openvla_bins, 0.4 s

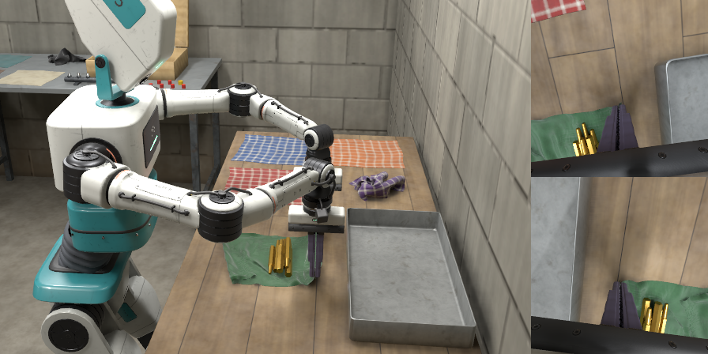R 120 226 1534, 1 91 41, -99 -4 10, 2. L 139 134 1741, 0 91 41, 99 4 -10, 2. Base. Camera 876, 0 -91 -41

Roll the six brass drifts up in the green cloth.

109 110 121 126 134 115 10 109 109 122 126 135 113 9 128 128 128
